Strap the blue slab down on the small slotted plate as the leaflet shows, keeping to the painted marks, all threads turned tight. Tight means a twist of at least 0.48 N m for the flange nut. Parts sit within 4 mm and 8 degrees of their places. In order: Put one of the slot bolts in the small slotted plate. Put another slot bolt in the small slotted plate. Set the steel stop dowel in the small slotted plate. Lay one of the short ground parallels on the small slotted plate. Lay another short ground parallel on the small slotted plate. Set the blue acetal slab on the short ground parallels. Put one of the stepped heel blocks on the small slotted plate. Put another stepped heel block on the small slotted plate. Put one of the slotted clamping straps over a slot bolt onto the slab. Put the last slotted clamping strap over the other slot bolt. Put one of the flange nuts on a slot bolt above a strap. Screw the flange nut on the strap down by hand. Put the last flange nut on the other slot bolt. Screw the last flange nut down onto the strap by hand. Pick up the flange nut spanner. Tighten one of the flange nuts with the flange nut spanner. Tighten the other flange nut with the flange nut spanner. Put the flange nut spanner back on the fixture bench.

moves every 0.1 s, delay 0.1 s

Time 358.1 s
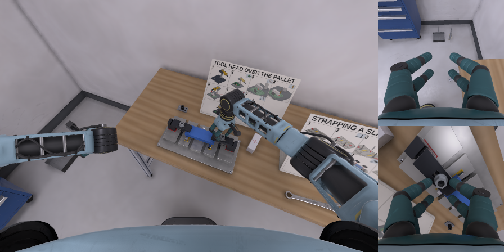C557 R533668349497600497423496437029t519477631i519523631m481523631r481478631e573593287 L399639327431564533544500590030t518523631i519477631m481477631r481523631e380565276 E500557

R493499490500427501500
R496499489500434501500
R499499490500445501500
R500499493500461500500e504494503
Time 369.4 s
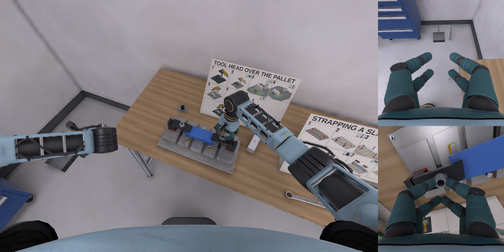C557 R540668349500600499441500581014t518485631i519515631m481507628r481494628e573600280 L399639327431565533543500590030t518523631i519477631m481477631r481523631e380565276 E500557

R503499486500578500500m500497499
R500499486500578500500
R498500486500578500500
R495500487500578500500m500498499
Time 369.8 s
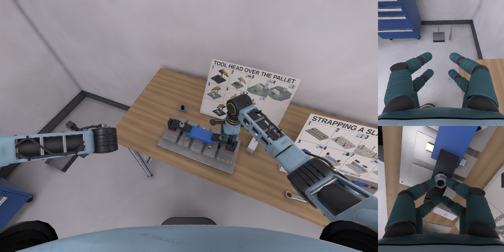C557 R541668345499600499524501597014t518485631i519515631m481506628r481493628e571605274 L399639327431565533543500590030t518523631i519477631m481477631r481523631e380565276 E500557

R493499489499578500500r500502499
R491499491499578499500
R489499493499578499500
R488500496500578499500e471509491
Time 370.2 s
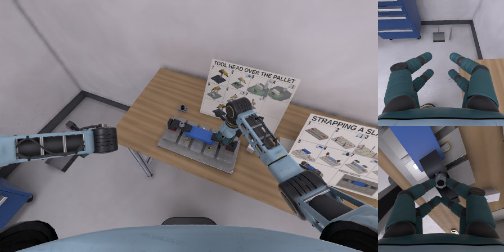C557 R538668342499600499590502543014t518485631i519515631m481507628r481493628e564610269 L399639327431564533543500590030t518523631i519477631m481477631r481523631e380565276 E500557

R488500497500572499500e472506493
R491499499500560499500
R494499500500542499500t500504499i500493498m500499500r500501500
R497499500500524500500t500501500i500500499m500501500r500501500
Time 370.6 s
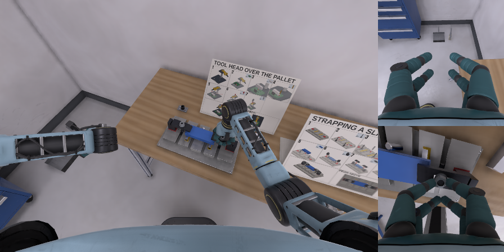C557 R535668341499600499595501468014t518485631i519515631m481507628r481493628e556611268 L399639327431565533543500590030t518523631i519477631m481477631r481523631e380565276 E500557

Rt500498500i500502500m500502500r500498500
Rt500496500i500504500m500504500r500496500
Rt500493500i500506500m500510501r500490501
Rm500511502r500489502
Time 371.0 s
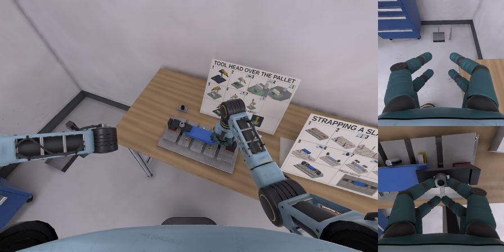C557 R534668342499600500589501455021t518481631i519518631m481510628r481490628e554611267 L399639327431565533544500590030t518523631i519477631m481477631r481523631e380565276 E500557

Rt501497500m500510502r500490502
hold
R502500499500494500500m500504501r500496501
R503500498501483500500
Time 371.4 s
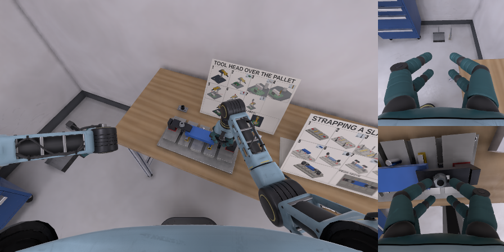C557 R534668342499600500589501455029t519477631i519523631m481520630r481480630e554611267 L399639327431565533544500590030t518523631i519477631m481477631r481523631e380565276 E500557

R506500498501467500500r500498501
R509499498501450500500
R512499499500437500500
R513499501500430500500
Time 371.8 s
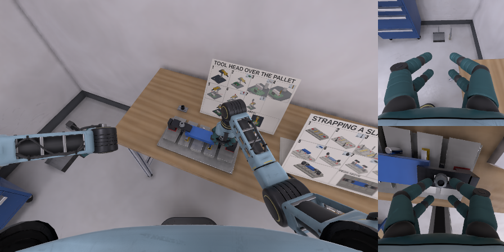C557 R536668341500600500600501492030t519477631i519523631m481522631r481478631e560611268 L399639327431565533544500590030t518523631i519477631m481477631r481523631e380565276 E500557

R512500503500428501500e529489514
R511500505500428501500
R510500506500428501500
R508499508500428501500
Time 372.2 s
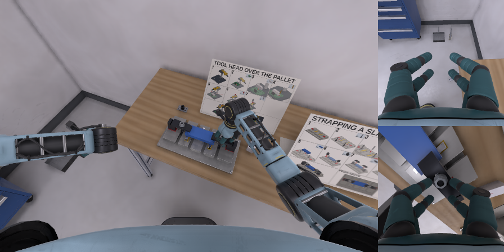C557 R539668343500600500575500566030t519477631i519523631m481522631r481477631e569607272 L399639327431565533544500590030t518523631i519477631m481477631r481523631e380565276 E500557

R506499510500428501500
R503499511500428501500
R501499511500428500500
R499499510500428500500
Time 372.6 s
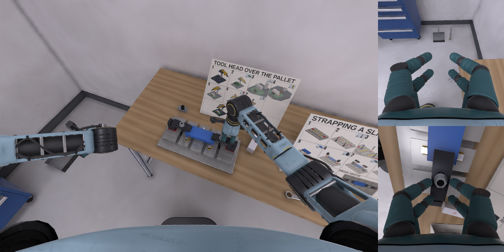C557 R541668346500600499504501600030t519477631i519523631m481522631r481477631e573602278 L399639327431564533544500590030t518523631i519477631m481477631r481523631e380565276 E500557

R497499509500428500500
R495499509500428501500
R492499507500427501500
R490499505500427501500
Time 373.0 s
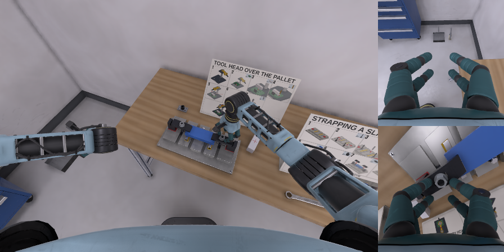C557 R539668349500600499430501572030t519477631i519523631m481522631r481477631e573598283 L399639327431564533544500590030t518523631i519477631m481477631r481523631e380565276 E500557

R489499503500427500500
R489499501501428500500
R489499498501428500500
R490500496500428501500
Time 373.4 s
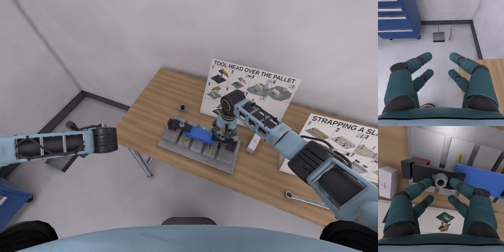C557 R536668351501600500400501498030t519477631i519523631m481522631r481477631e573595286 L399639327431564533544500590030t518523631i519477631m481477631r481523631e380565276 E500557

R490499494500428501500
R491499492500428501500
R493499490500428500500
R495499489500428500500
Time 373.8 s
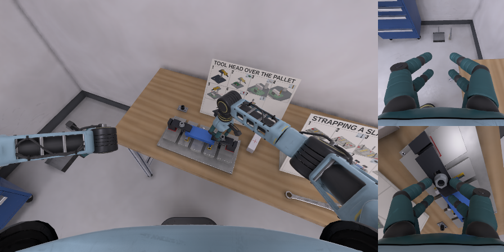C557 R532668349500600500432500426030t519477631i519523631m481522631r481477631e574593287 L399639327431564533544500590030t518523631i519477631m481477631r481523631e380565276 E500557

R498500488500434500500e509491504
R499499490500444501500
R501499492500461501500
R501500495500478500500
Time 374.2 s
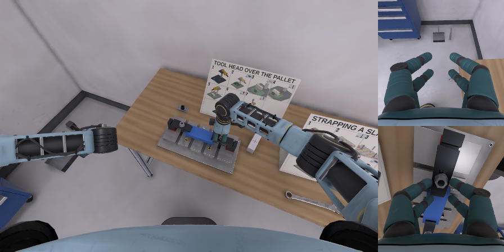C557 R531668346500600500498500400030t519477631i519523631m481522631r481477631e577591288 L399639327431564533543500590030t518523631i519477631m481477631r481523631e380565276 E500557

hold
R500499499500497500500
R500499499
hold
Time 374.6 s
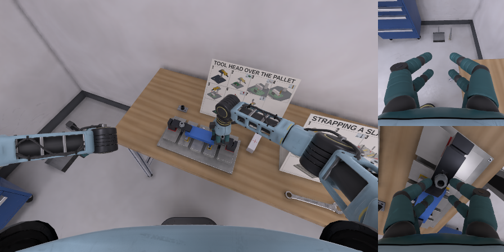C557 R531668345500600500511500401030t519477631i519523631m481522631r481477631e577591288 L399639327431564533544500590030t518523631i519477631m481477631r481523631e380565276 E500557

Rt500505500i500494500m500496500r500505500
hold
Rt500505500i500494500m500496500r500505500
Rt500505500i500494500m500496500r500505500
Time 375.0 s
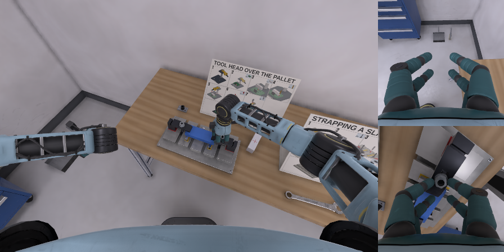C557 R531668345500600500511500401020t519482631i519518631m481518631r481482631e577591288 L399639327431564533544500590030t518523631i519477631m481477631r481523631e380565276 E500557

Rt500505500i500494500m500496501r500505500
Rt500501500i500499500m500496501r500505500
Rm500495500r500505500
Rm500494500r500505500
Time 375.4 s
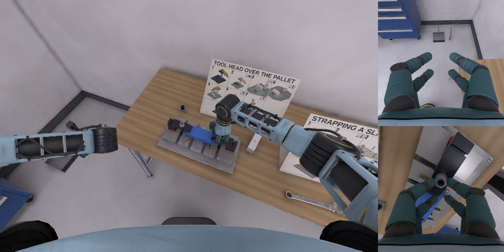C557 R531668345500600500511500401017t519483632i519517632m481514631r481487631e578591288 L399639327431564533543500590030t518523631i519477631m481477631r481523631e380565276 E500557

Ri500499499m500494500r500505500
Rm500494500r500505500
Rm500494500r500505500
Rt500506497i500490496m500492496r500507496
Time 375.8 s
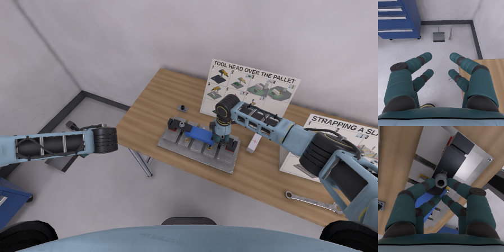C557 R531668345500600500511500401017t519483631i519517632m481507632r481493631e577591288 L399639327431565533544500590030t518523631i519477631m481477631r481523631e380565276 E500557

Rt500516493i500475489m500480488r500520488
Rt500524488i500464479m500469477r500531477
R501499499500502500500t500525487i500463476m500468475r500533475
R501499501500511500500
R501499503500523500500r500532476
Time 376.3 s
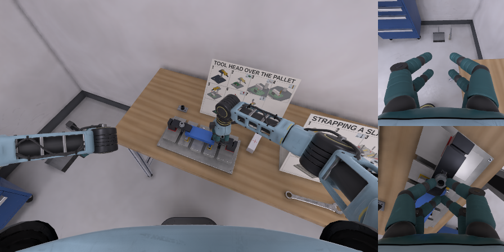C557 R531668345500600500510500400012t519486630i519514631m481504630r481495630e577591288 L399639327431565533544500590030t518523631i519477631m481477631r481523631e380565276 E500557

R501499506500541500500
R502499507500556500500
R504499508500565500500
R506499508500569500500
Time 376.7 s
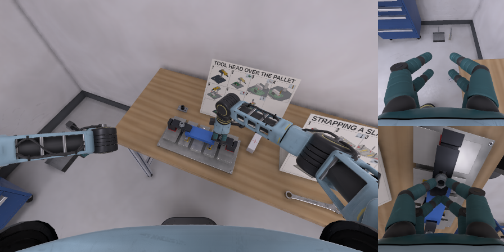C557 R531668347500600500465500406012t519486630i519514631m481504630r481495630e575592288 L399639327431565533544500590030t518523631i519477631m481477631r481523631e380565276 E500557

R508499507500570499500
R509499505500570499500
R511499503500570499500
R512499501500571500500
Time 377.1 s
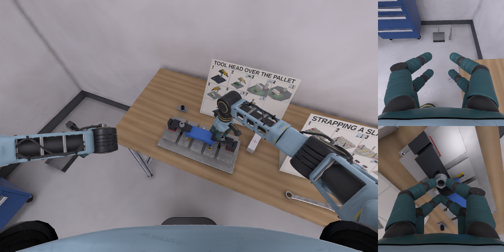C557 R534668350500600499409500458012t519486630i519514631m481504630r481495630e573595286 L399639327431565533544500590030t518523631i519477631m481477631r481523631e380565276 E500557

R512499499500571500500
R512499497500571500500
R511499495500570500500
R510499493500570500500e502508491
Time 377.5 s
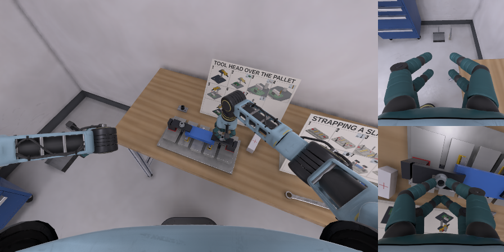C557 R538668350500600500407500536012t519486630i519514631m481504630r481495630e573598283 L399639327431565533544500590030t518523631i519477631m481477631r481523631e380565276 E500557

R508499491499570499500
R507499490499571499500
R505499489499571500500
R503499488500569500500
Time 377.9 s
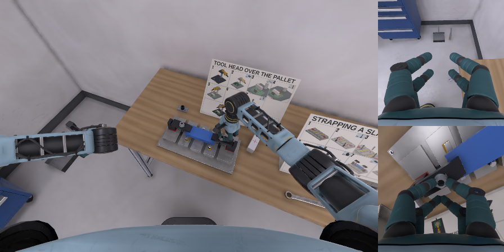C557 R540668348500600499460501592012t519486630i519514631m481504630r481495630e573601279 L399639327431564533543500590030t518523631i519477631m481477631r481523631e380565276 E500557

R501499489500560500500
R500499491500548500500
R500499493500535500500
R499499495500527500500
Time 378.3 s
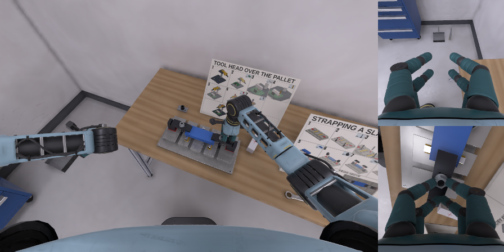C557 R540668345499600500524501597012t519486630i519514631m481504630r481495630e572605275 L399639327431564533543500590030t518523631i519477631m481477631r481523631e380565276 E500557

R499498495500527500500
R498499495500531500500
R497499494500535500500
R497499494500536500500
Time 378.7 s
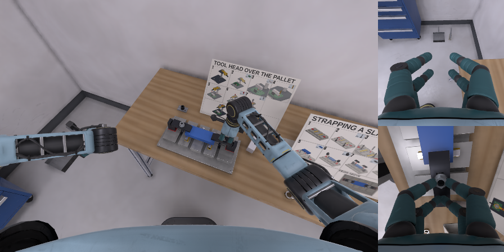C557 R540668343499600500553501584012t519486630i519514631m481504630r481495630e570607273 L399639327431564533543500590030t518523631i519477631m481477631r481523631e380565276 E500557

R496499494500537500500
R496498495500537500500
R495498496500537500500
R495499496500536500500
